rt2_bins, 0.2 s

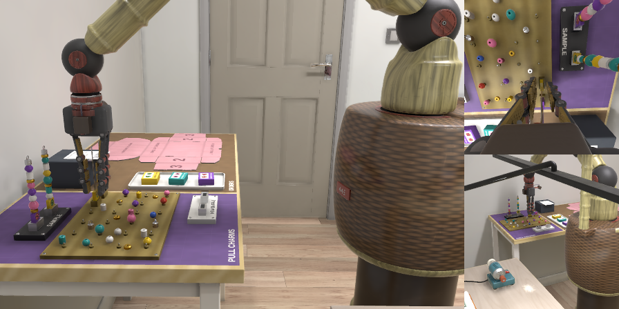R 768 -104 50, -1 0 -100, 97 -22 -1, 23. Base. Camera 661 808 368, -22 -94 -27, -97 22 1

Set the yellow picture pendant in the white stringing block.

0 128 128 122 128 127 128 242 128 128 128
